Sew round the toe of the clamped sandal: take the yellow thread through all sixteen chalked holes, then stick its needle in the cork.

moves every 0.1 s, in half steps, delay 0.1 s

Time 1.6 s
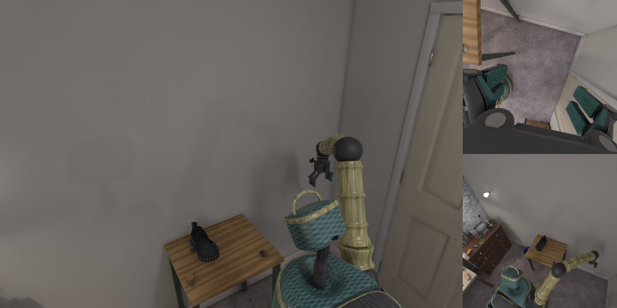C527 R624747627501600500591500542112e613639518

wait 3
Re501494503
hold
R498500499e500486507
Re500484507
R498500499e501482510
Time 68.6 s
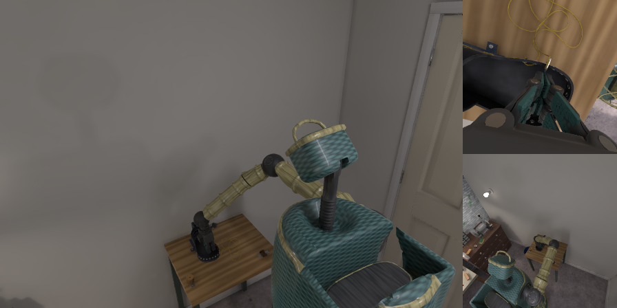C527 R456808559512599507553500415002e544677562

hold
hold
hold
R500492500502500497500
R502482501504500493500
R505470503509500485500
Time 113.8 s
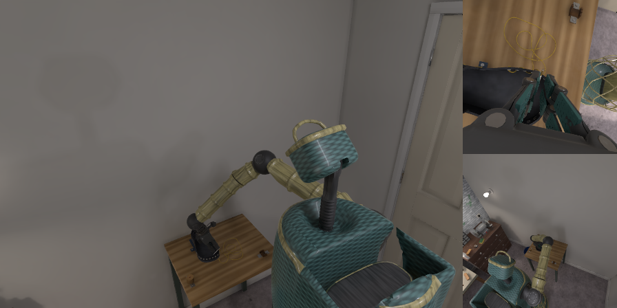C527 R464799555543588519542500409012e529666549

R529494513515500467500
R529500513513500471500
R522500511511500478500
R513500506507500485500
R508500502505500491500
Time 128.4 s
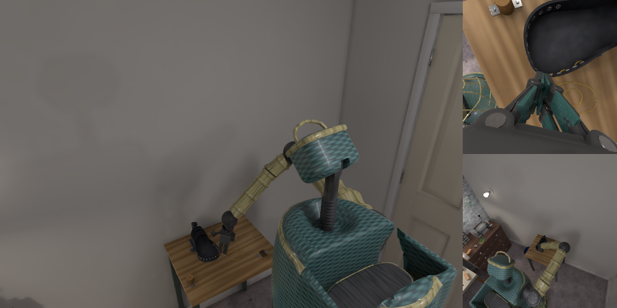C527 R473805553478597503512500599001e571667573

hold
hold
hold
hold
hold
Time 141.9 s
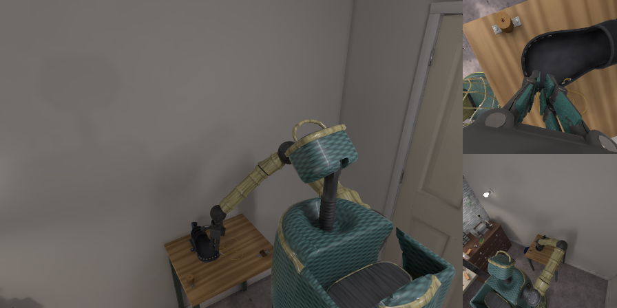C527 R462797554484599502512500599012e564665571

hold
hold
hold
hold
hold
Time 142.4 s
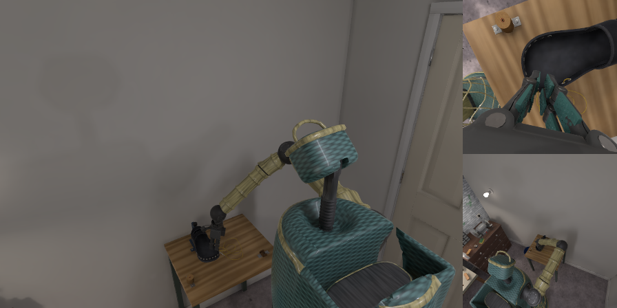C527 R462797554484599502512500599012e564665571

hold
hold
hold
hold
hold
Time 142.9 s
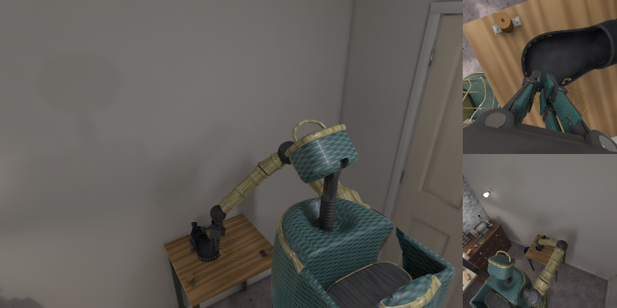C527 R462797554484599502512500599012e564665571

hold
hold
hold
hold
hold
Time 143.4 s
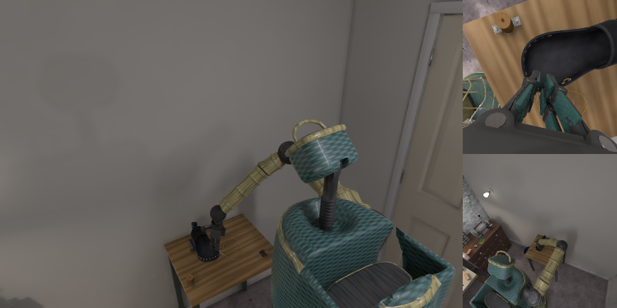C527 R462797554484599502512500599012e564665571

hold
hold
hold
hold
hold
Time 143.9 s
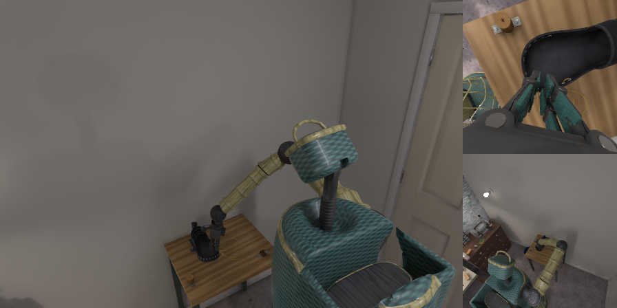C527 R462797554484599502512500599012e564665571

hold
hold
hold
hold
hold
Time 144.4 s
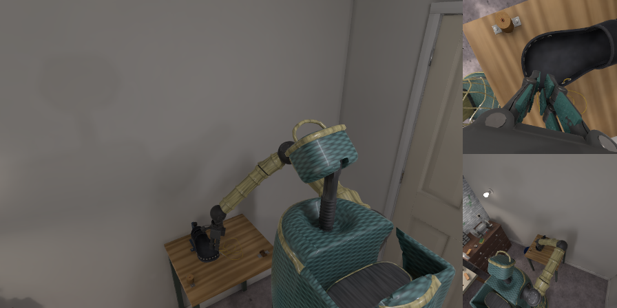C527 R462797554484599502512500599012e564665571

hold
R504498500501500505500
R509496501503498511500
R518494501503498518500
R525492501503498525500e555484517
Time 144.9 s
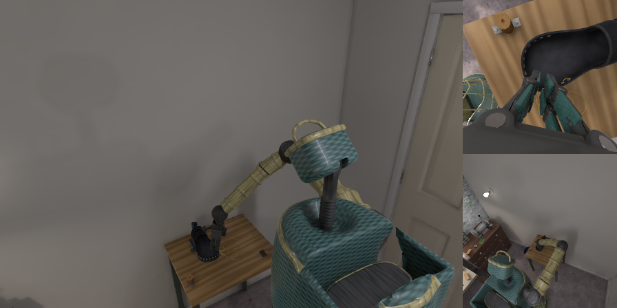C527 R464797554476597503511500599012e568663572

R529492502503496530500e568496523
R526492499503496530500
R520494498503498523500
R511496497501498514500
R503498499500498507500
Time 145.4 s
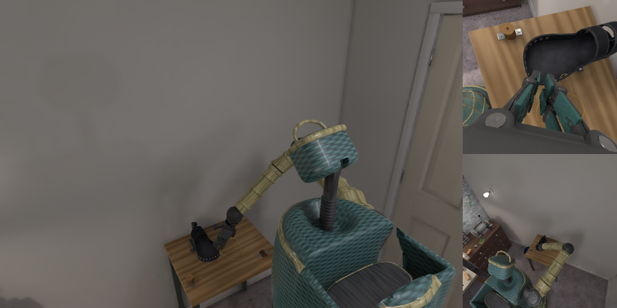C527 R470795554456590504509499600012e583665577

R503500499
hold
R500500500
hold
hold
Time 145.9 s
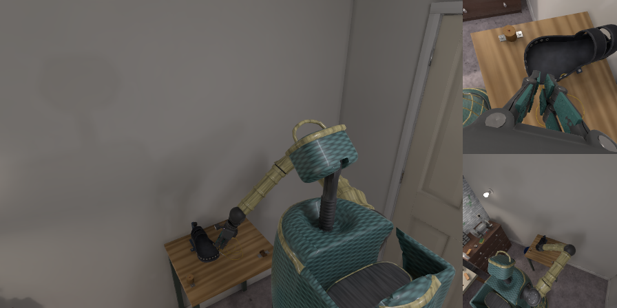C527 R470795554455589504508499600012e585666577

hold
hold
hold
hold
hold
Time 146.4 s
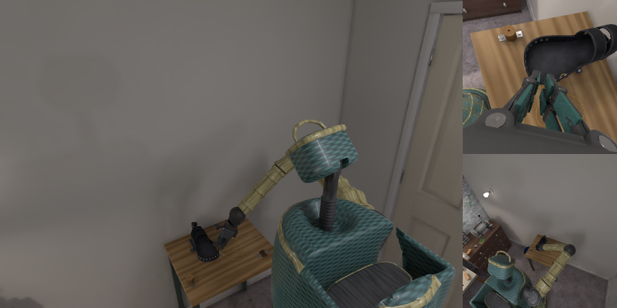C527 R470795554455589504508499600012e585665577

hold
hold
hold
hold
hold
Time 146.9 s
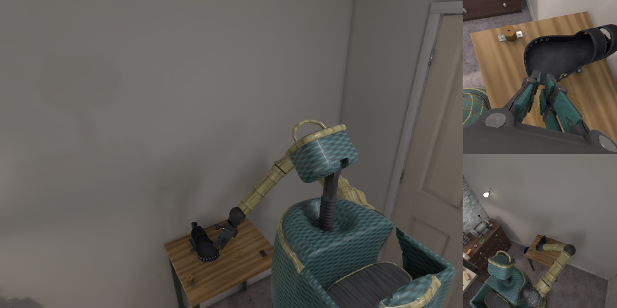C527 R470795554455589504508499600012e585665577

hold
hold
hold
hold
hold
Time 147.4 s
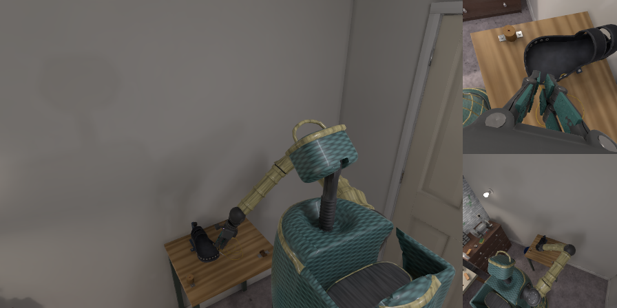C527 R470795554455589504508499600012e585665577

hold
hold
hold
hold
hold
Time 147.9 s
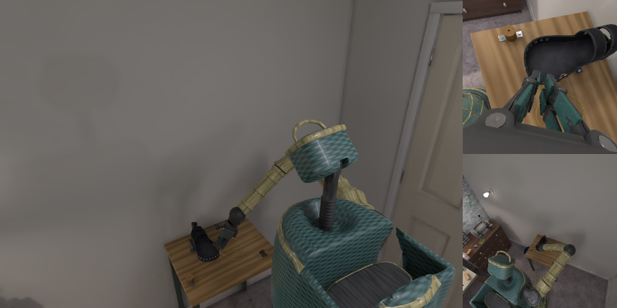C527 R470795554455589504508499600012e585665577

hold
hold
hold
hold
hold
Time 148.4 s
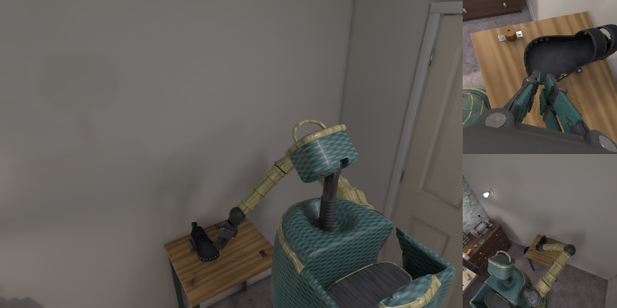C527 R470795554455589504508499600012e585665577

hold
hold
hold
hold
hold
